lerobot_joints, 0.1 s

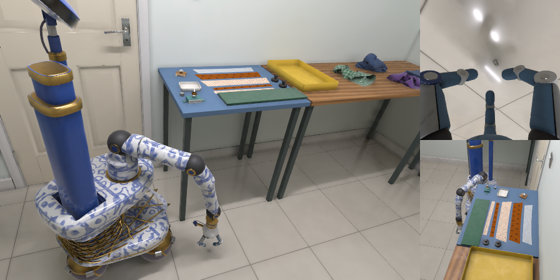R joints 66 90 8 77 -35 16 -18, 286 -386 98, -1 -1 -100, 97 -22 -1, 46, tips 0 -32 135, 27 15 134, -27 16 134. Torso joints 129. Base. Camera -520 -862 1404, 69 47 -56, 61 -79 10
{"j1.pos": 65.6, "j2.pos": 89.9, "j3.pos": 8.3, "j4.pos": 77.1, "j5.pos": -35.3, "j6.pos": 15.6, "j7.pos": -18.4, "grip.pos": 33, "thumb_x.pos": 0.0, "thumb_y.pos": -31.8, "thumb_z.pos": 134.9, "index_x.pos": 26.9, "index_y.pos": 15.4, "index_z.pos": 134.0, "middle_x.pos": -26.7, "middle_y.pos": 15.6, "middle_z.pos": 134.2, "t1.pos": 129.2, "forward.pos": 0.0, "left.pos": 0.0, "turn_left.pos": 0.0}

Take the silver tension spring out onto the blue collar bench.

{"j1.pos": 68.1, "j2.pos": 93.9, "j3.pos": 13.0, "j4.pos": 72.9, "j5.pos": -47.9, "j6.pos": 18.5, "j7.pos": -30.8, "grip.pos": 27, "thumb_x.pos": 0.0, "thumb_y.pos": -27.0, "thumb_z.pos": 132.8, "index_x.pos": 24.9, "index_y.pos": 14.4, "index_z.pos": 133.0, "middle_x.pos": -24.7, "middle_y.pos": 14.6, "middle_z.pos": 133.2, "t1.pos": 128.9, "forward.pos": 0.1, "left.pos": 0.0, "turn_left.pos": 0.0}
